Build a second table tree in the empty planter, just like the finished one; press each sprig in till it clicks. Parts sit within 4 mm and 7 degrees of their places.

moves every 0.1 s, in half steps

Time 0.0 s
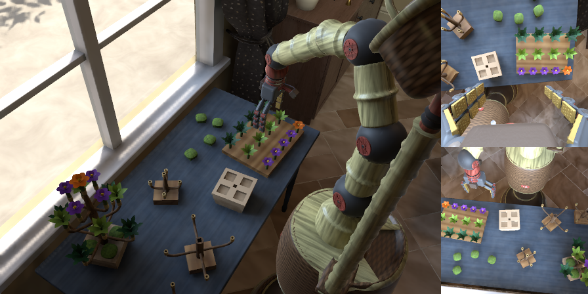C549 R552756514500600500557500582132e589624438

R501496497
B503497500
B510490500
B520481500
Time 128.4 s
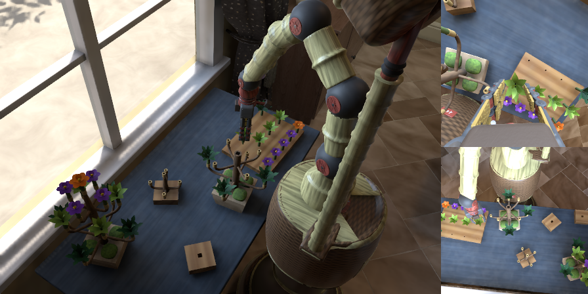C549 R531792532500600501506499600046e565637483

R436404469498492501500
R433406463498492501500
R434412454498492501500
R435416445498492501500
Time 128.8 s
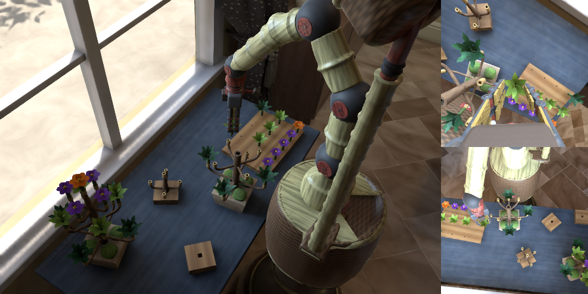C549 R518773525501600500500500600046e567629471

R438426432498492501500
R442434421498492501500
R446442411498494501500
R451450404498494501500
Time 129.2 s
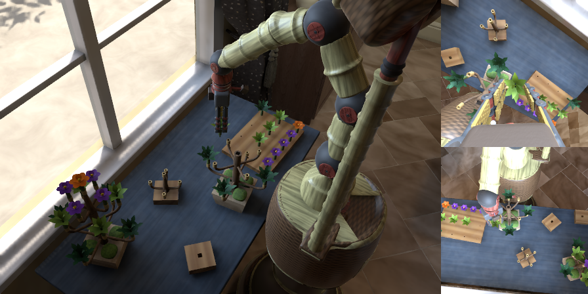C549 R506760510501600501495499600046e570624459

R458456400498492501500
R467464400498492501500
R481474409
R490482425498498501500
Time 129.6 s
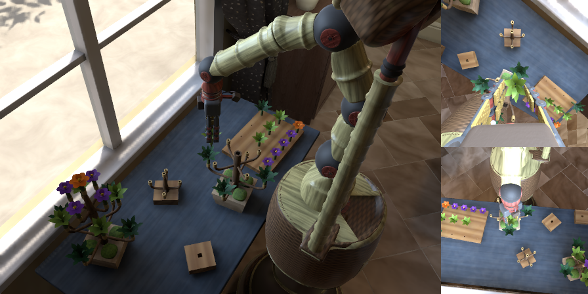C549 R499753490500600501491499600046e574622450

R500490445
R502496463498498501500
R503498483
hold
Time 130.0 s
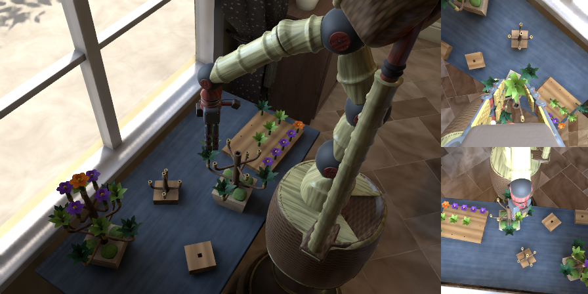C549 R498752481500600501490499599046e576621448

hold
hold
hold
R504496500
hold
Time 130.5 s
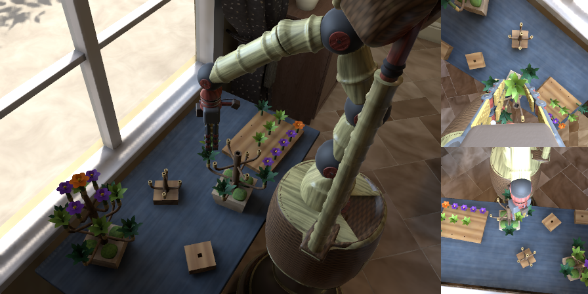C549 R498752481500600500490500599045e576621448

hold
R504498500
hold
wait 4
R509500491
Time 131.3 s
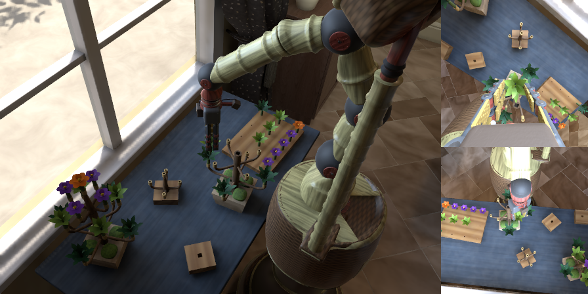C549 R499752481500600500490500599045e576621448

R517506481
R523514473
R521518474498500501500
R516520483
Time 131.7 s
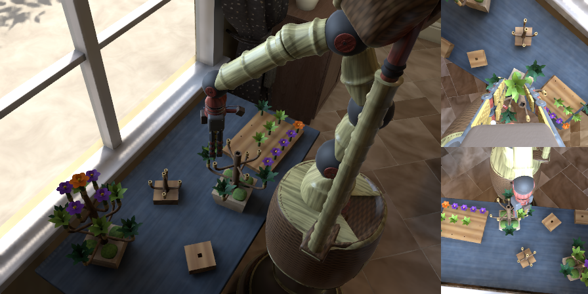C549 R502756476500600500490500599045e578621446

R506520495
R503518501
R503516501
R504514500
